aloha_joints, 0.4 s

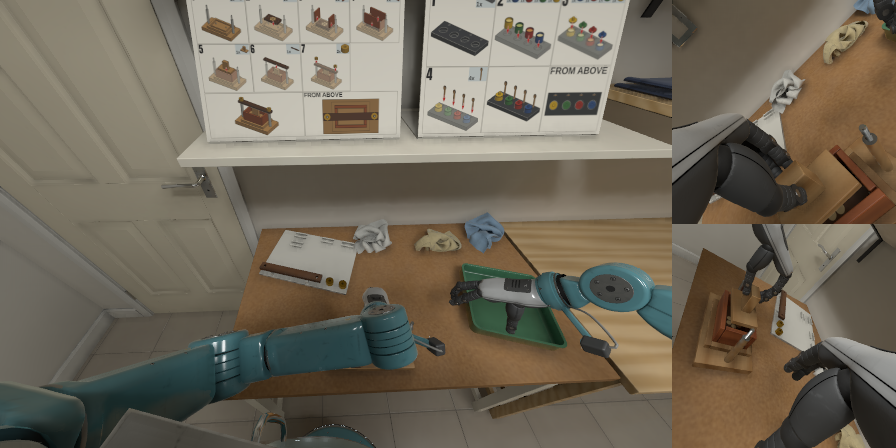R joints 57 70 -72 109 95 -46 -37, 413 -265 192, 0 0 -100, 42 91 0, 96, tips 15 -12 123, 21 106 124, 4 106 125. L joints 33 2 -69 107 -9 -109 76, 368 -30 158, 0 0 -100, -98 -19 0, 17, tips 16 -31 125, 21 -64 127, 3 -62 126. Torso joints 385. Base. Head 11 43. Camera 125 15 686, 72 13 -68, 18 -98 0
[0.578, 0.033, -1.211, 1.875, -0.158, -1.901, 1.327, 0.18, 0.016, -0.031, 0.125, 0.021, -0.064, 0.127, 0.003, -0.062, 0.126, 0.995, 1.220, -1.255, 1.898, 1.654, -0.804, -0.649, 1.00, 0.015, -0.012, 0.123, 0.021, 0.106, 0.124, 0.004, 0.106, 0.125, 0.385, 0.000, 0.000, 0.000, 0.184, 0.753]

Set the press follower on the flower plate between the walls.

[0.579, 0.045, -1.214, 1.878, -0.147, -1.876, 1.309, 0.02, 0.016, -0.045, 0.122, 0.021, -0.058, 0.125, 0.004, -0.055, 0.123, 0.995, 1.220, -1.255, 1.898, 1.653, -0.804, -0.649, 1.00, 0.015, -0.012, 0.123, 0.021, 0.106, 0.124, 0.004, 0.106, 0.125, 0.385, 0.000, 0.000, 0.000, 0.184, 0.753]
